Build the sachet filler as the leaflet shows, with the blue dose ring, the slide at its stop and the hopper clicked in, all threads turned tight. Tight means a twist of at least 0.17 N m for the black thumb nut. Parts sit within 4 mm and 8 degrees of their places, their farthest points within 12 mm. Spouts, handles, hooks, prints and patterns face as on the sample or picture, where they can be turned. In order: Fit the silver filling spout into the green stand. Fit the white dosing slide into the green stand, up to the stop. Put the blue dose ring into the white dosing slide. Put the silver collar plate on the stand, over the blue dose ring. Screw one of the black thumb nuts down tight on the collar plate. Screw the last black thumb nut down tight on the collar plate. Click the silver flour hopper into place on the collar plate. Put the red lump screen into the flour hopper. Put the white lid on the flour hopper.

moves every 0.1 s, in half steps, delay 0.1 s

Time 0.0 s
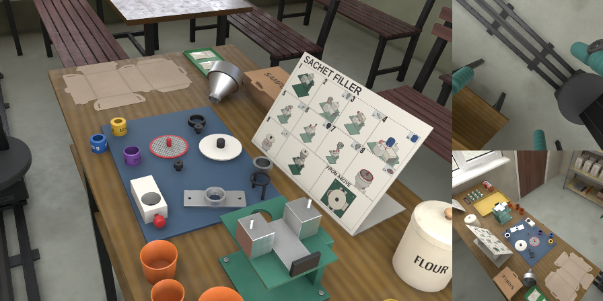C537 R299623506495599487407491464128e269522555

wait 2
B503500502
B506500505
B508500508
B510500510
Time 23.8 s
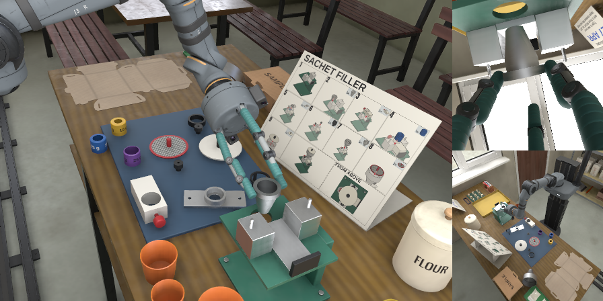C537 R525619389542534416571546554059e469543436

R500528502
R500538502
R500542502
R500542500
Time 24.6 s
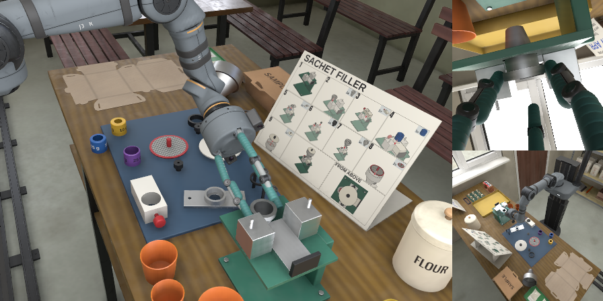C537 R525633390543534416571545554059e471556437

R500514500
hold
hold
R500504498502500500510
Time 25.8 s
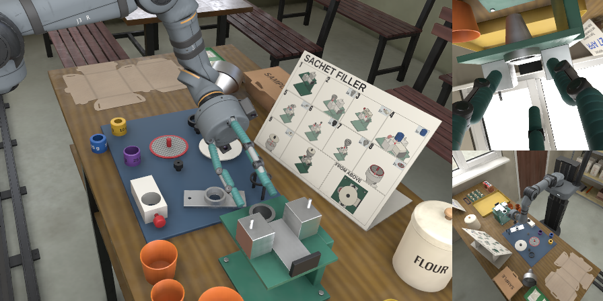C537 R519627399543535417571544555067e465550444

R444484556538510498500
R442498543548512499500
R443508534550514501500
R447514528548518501500
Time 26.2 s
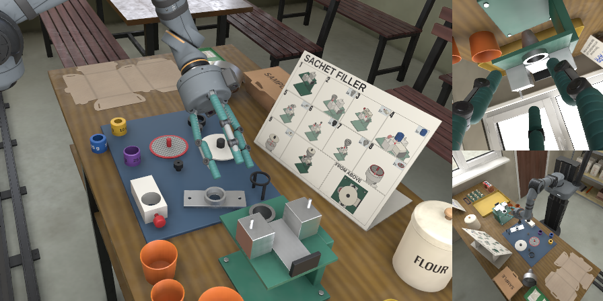C537 R507626410538560429576524561067e457531443

R450518526549520503500
R450520524549522505500
R452520521549522507500
R452520519547524509500
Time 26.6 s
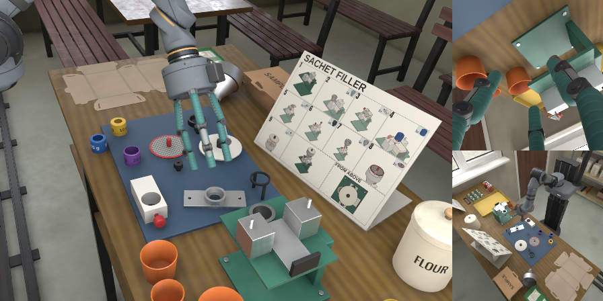C537 R497629415529580447583507556067e453521437

R452522519547524511500
R452522521545524511500
R452520521544526513500
R452520521544528515500
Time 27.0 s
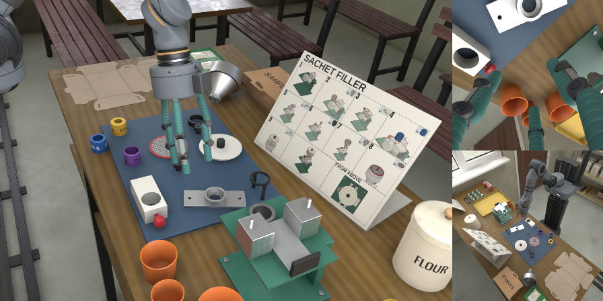C537 R485634421514596477592496539067e451511424

R456520519542526516500
R465518514534522514500
R473516511528516513500
R475514511524514514500
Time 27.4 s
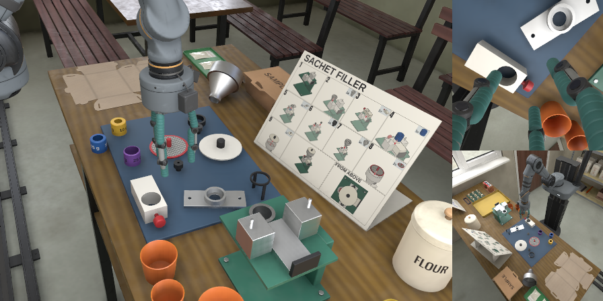C537 R478637424504600498597497523067e454509417

R475512509522514514500
R475512509524514514500
R475514511524516514500
R475514511524516514500
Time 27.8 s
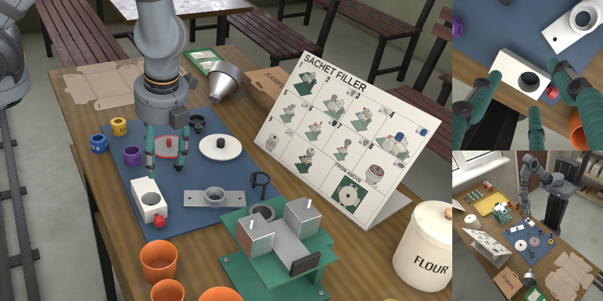C537 R471640427494598516599504511067e460511408

R469518513526516517500
R464522516531520523500e549540452
R468526516528520521500
R477530509522514516500
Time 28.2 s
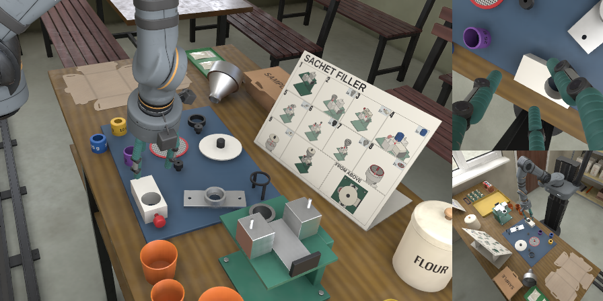C537 R464645430484592537599517500067e469519400

R485526508513508511500
R492518505507504505500
R498510500
hold
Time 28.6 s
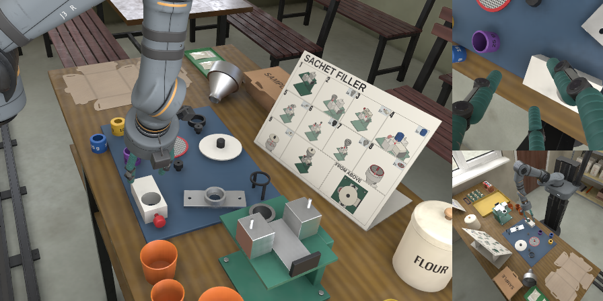C537 R462649431481588543598522498067e474525398

hold
hold
R500500500500500500515
R500498500
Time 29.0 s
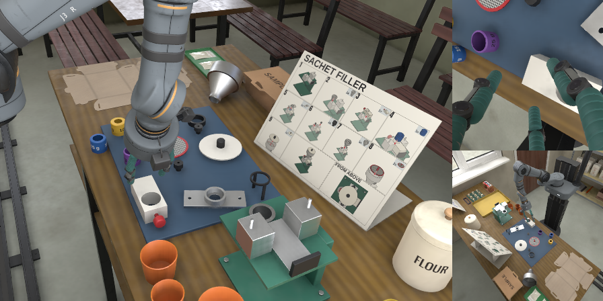C537 R462650431481588543598522497067e474525398

R500500500
R496514504498500500500
R493530511
R490542519498498502500
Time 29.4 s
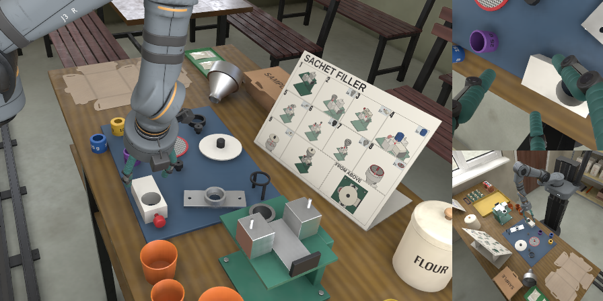C537 R461653432481589543597522497082e476528401

R490548521
R490544519
R492534517
R495522511
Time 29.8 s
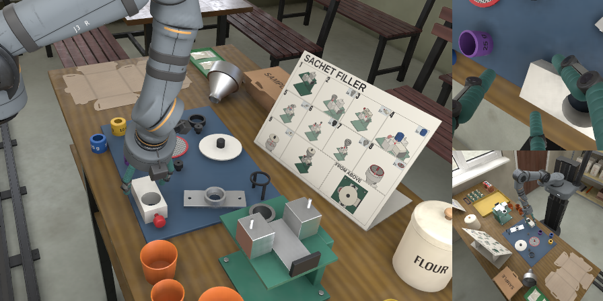C537 R459661436480588542597523498082e478536406

R499514506
R498508504
hold
hold
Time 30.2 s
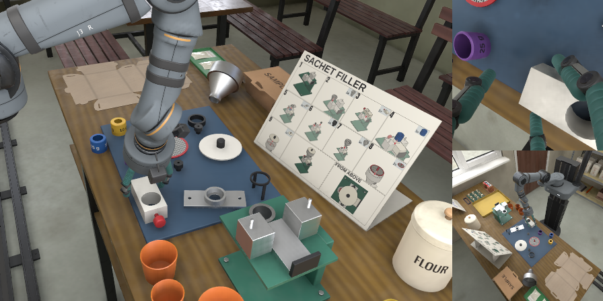C537 R459664438480589542597523498082e479540408

hold
R500500498500502500460
R500500498500502500460
R500500500500502500460
R500500500500500500460
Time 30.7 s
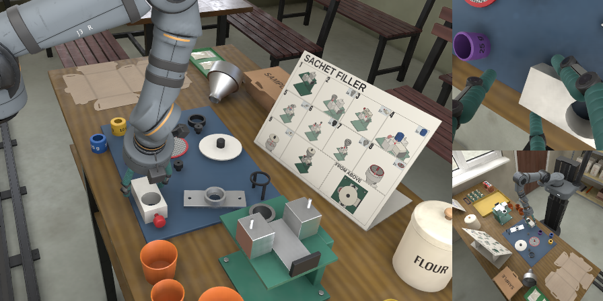C537 R459664437481589542597523497074e479540408

R500500500500500500460
R500500500500500500460
R500500500500500500490
R500498500500500500490
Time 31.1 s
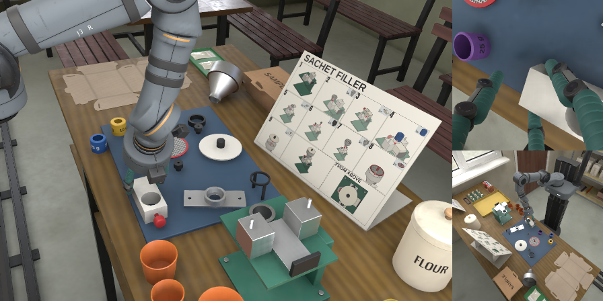C537 R459664438481589542597523497062e479540408

R500480500500500500490
R502458498500498498500
R511436489499488492500
R522424478498476486500
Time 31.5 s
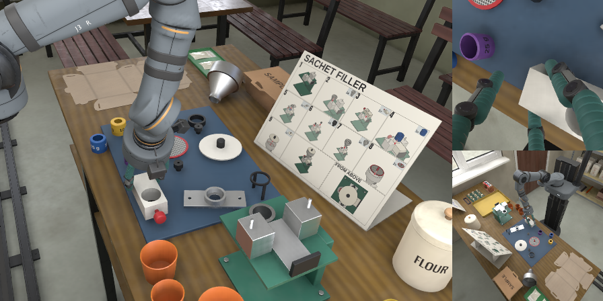C537 R459658437481589542598521498061e475531406

R540424461496458478500
R555432448493442471500
R562442443493436469500
R564450443491436469500
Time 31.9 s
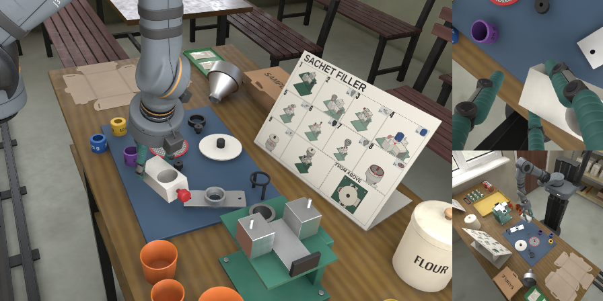C537 R469642428485593533595504532061e465514398

R566454438489432471500
R569454436485426471500
R573456432483420474500
R575458431481420476500
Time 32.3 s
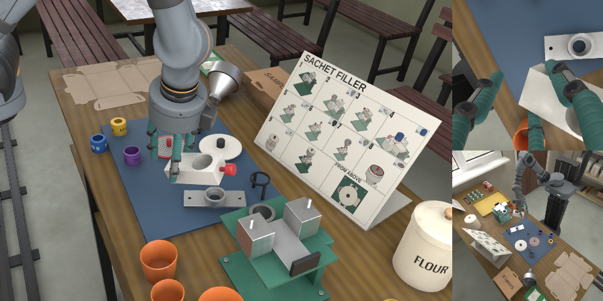C537 R483631415493598518564491576061e459508392

R575460429480420480500
R575460431478420482500
R573460432476420486500
R573460432475418491500
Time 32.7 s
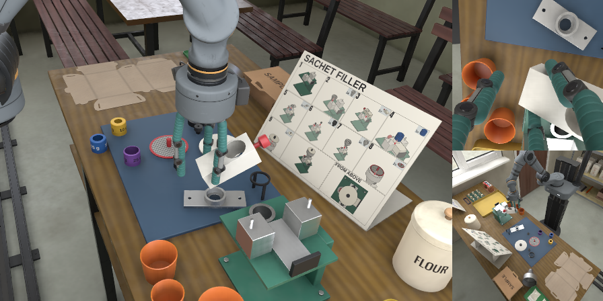C537 R499622400501600501509499600061e458506387

R573464432473418493500
R573466432472420497500
R573468432470420499500
R573470432470422503500
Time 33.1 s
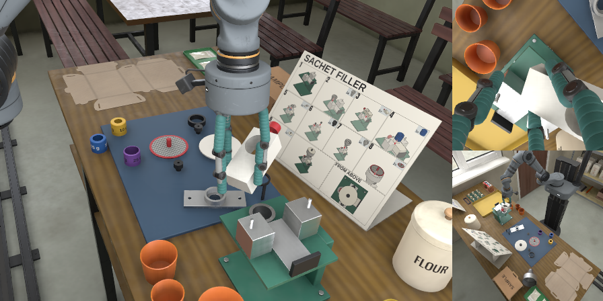C537 R514614385508598484451518585061e461508385

R573476432469422507500
R573482432467424510500
R569494434465428512500
R566506438465432512500
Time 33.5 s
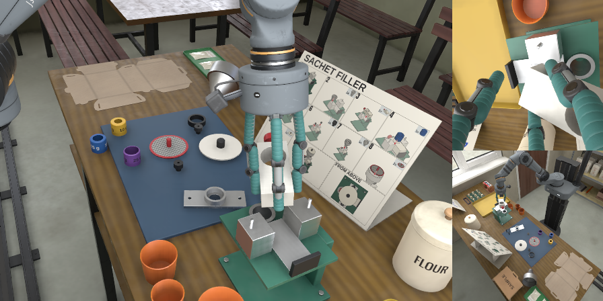C537 R530609370516593468412528538061e468514383

R551522454473448511500
R531534472485468508500
R515532488492484503500
R504522498
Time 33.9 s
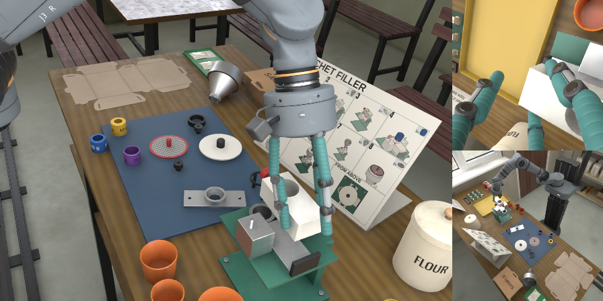C537 R539615361521589458403524502061e473520383

R498510502
hold
hold
R496504502502502502500
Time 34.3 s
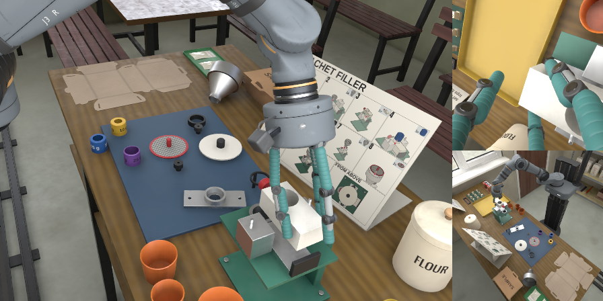C537 R539617361522588458403524501061e474521383

R494512505502504502500
R496526504
R500536502
R500544502
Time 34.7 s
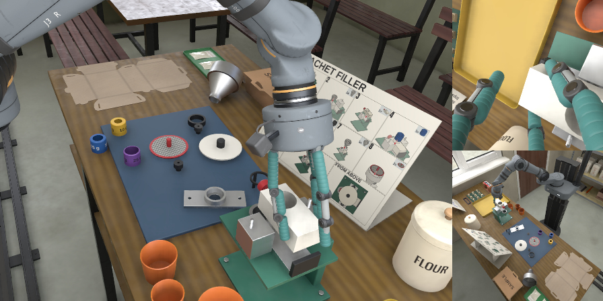C537 R539620362520589458403523502062e475523383

R498556502
R504544500
R502524498
hold
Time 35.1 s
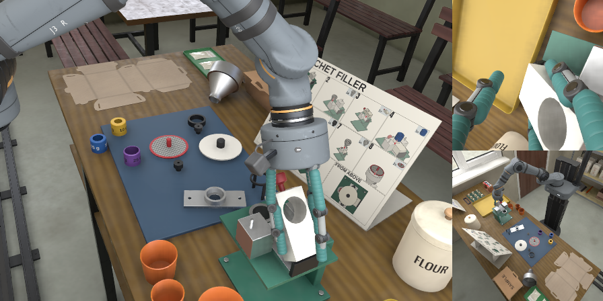C537 R539627361520589458403523502061e478527384

hold
R500502500500500498500
R498484504495500494500
R495472509485496490500
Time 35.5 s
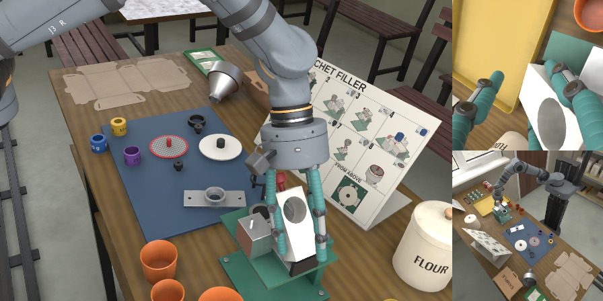C537 R539627361521589458403524502061e477526384

R492468515476492485500
R494474517472492483500
R496480517470492483500
R498486516470490481500
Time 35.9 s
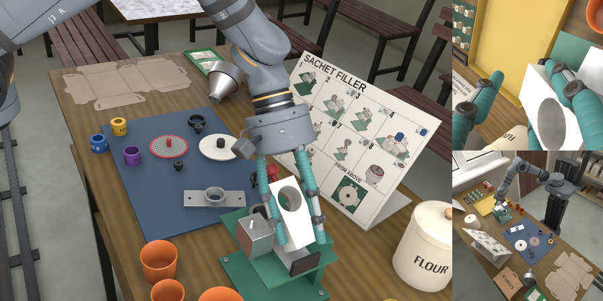C537 R537621364534577445407535491061e473523393

R496486517470490481500
R494488517472490481500
R496492519472490479500
R496494517472490479500
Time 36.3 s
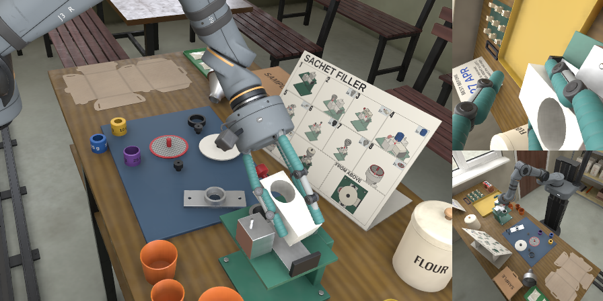C537 R536618368548557433414544476061e472528404

R496496517474490481500
R498500514478492484500
R497504510483494490500
R496508504491496495500
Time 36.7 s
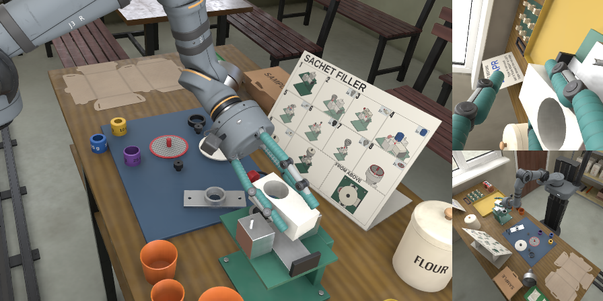C537 R536618371558539429422550463061e473535411

R498510500
R500506498498500500500
hold
hold
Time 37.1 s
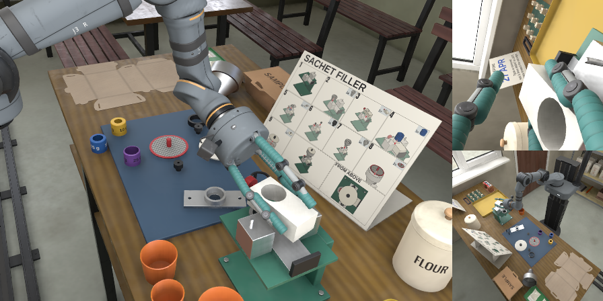C537 R536619372561534428424550459061e474540413

R500502500500500500511
hold
R500502500
R500502500502500502500
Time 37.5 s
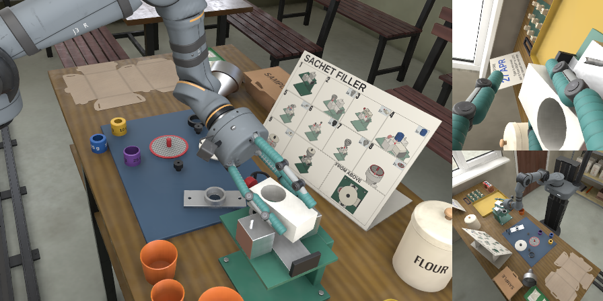C537 R535620372561533428424550459066e474540413

R500502500507500505500
R502500498511500509500
R503500494516500514500
R503502494520500520500
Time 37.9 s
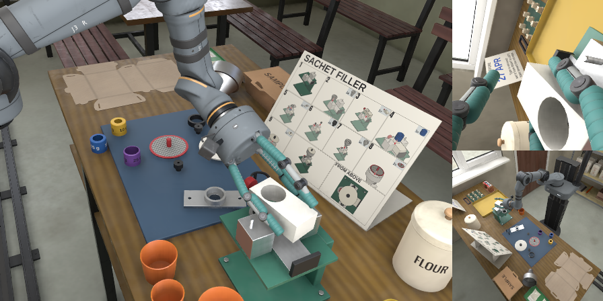C537 R536620372559541430421548461072e473534410

R503502494524500521500
R504502496527500523500
R506502495529500525500
R506502495529498525500
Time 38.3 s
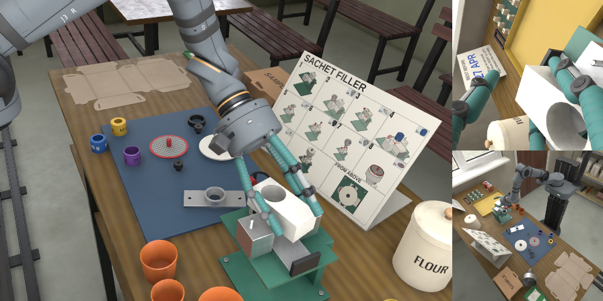C537 R537620370550562440414540470072e471524399

R504502496529498525500
R504500496529500523500
R506500497524500521500
R504500498520498518500
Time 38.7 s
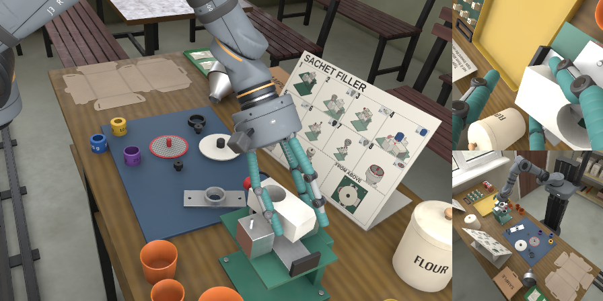C537 R538620369538581455408530477072e471518390

R502500500515498512500
R500500498511500509500
hold
hold
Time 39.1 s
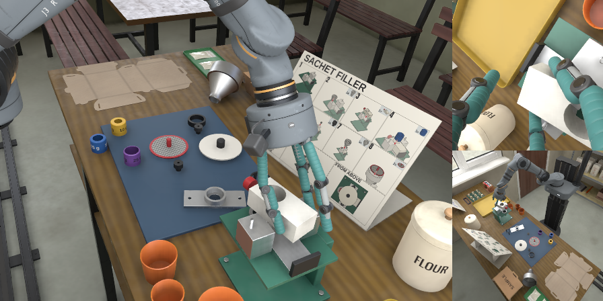C537 R538620369531588464405524479072e471518386

hold
hold
R502498500500498500460
R502498498500498500460
R502498498500500500460
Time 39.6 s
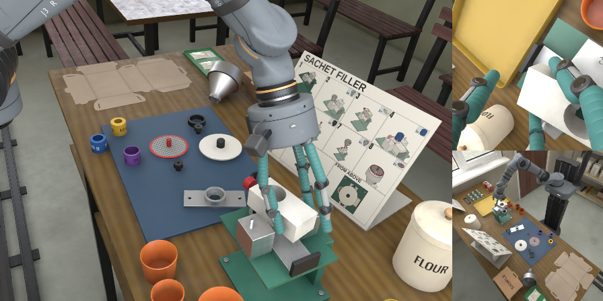C537 R538620369531588464406524478070e471518386

R500500500500500500460
R500500500500500500490
R500498498500502500490
R501496490500510500490
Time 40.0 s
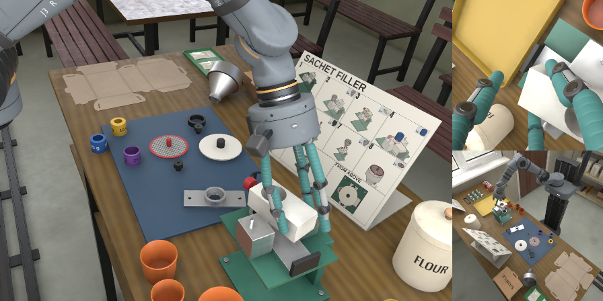C537 R538620369531588464405524478062e471518386

R500492480500520500500
R501494474500526500500
R501498476500526500500
R502500482500518500500
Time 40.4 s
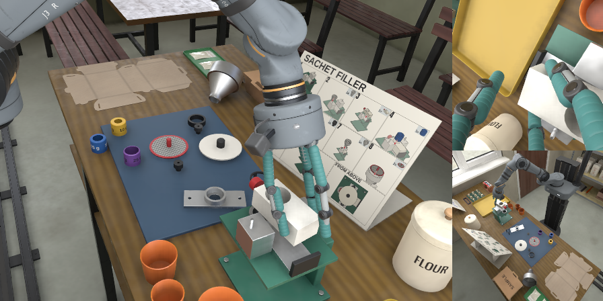C537 R539619364525588460403524493061e473520385

R501498490500510500500
hold
hold
hold
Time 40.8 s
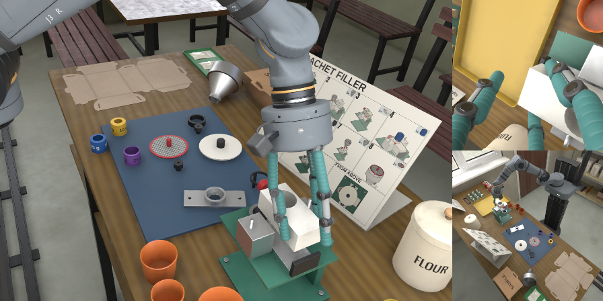C537 R539619362522588459403524500061e474521385

R500502500500502500500
hold
R500504498
R500504500
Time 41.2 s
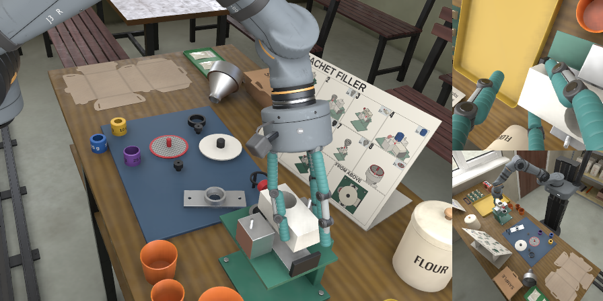C537 R539619362521588458403524501061e474522385

R500504500
hold
R498502500
hold
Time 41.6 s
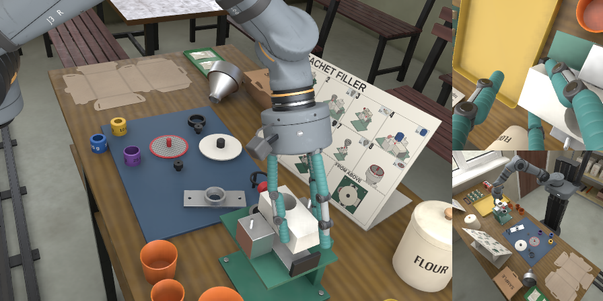C537 R539620362522588458403524501061e475522385

hold
R500502500
R500504500
R500506500
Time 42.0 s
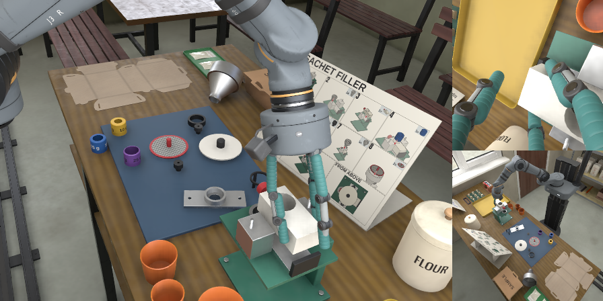C537 R539621362521588458403524501061e475522385

hold
hold
hold
R500514500
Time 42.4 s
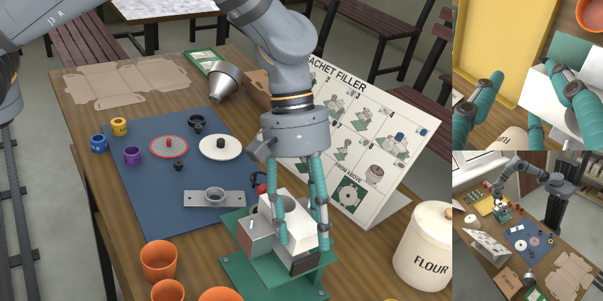C537 R539622362522588458403524501061e475523385

R500528500
R500534500
R498530500
R500522498502500500500
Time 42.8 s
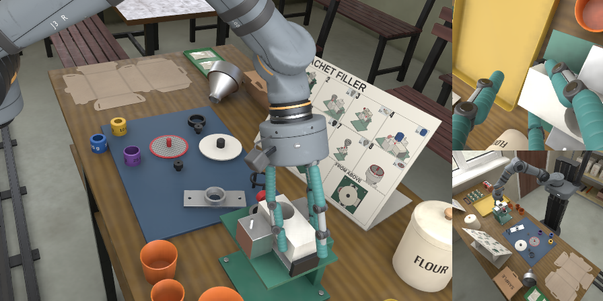C537 R539628362521588458403524501061e477526385

R503510494
hold
R502500498
hold
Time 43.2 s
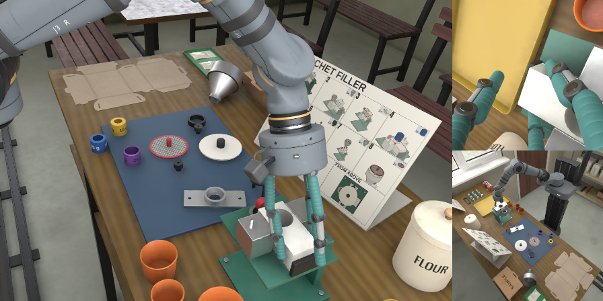C537 R539630361521589459403524501061e478527385

hold
R502500498500500500515
hold
hold
hold
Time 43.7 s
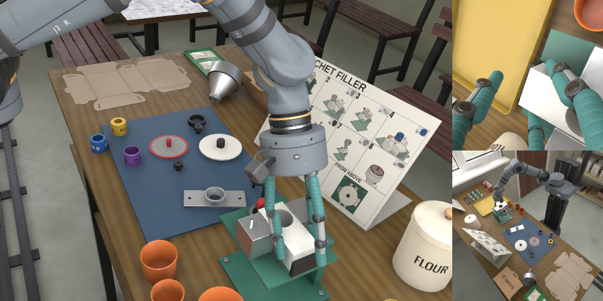C537 R539630361521589459403524501069e478527385

hold
hold
hold
hold
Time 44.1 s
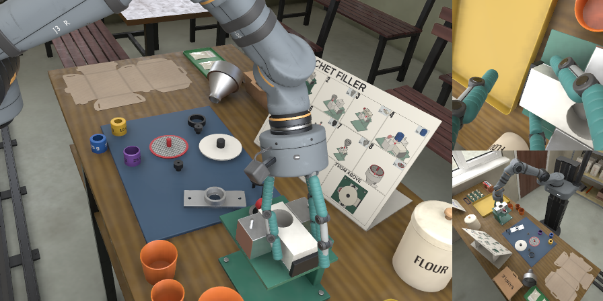C537 R539630361521589459403524501076e478527385

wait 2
R498490502
R495472509
R490452517
R483432528
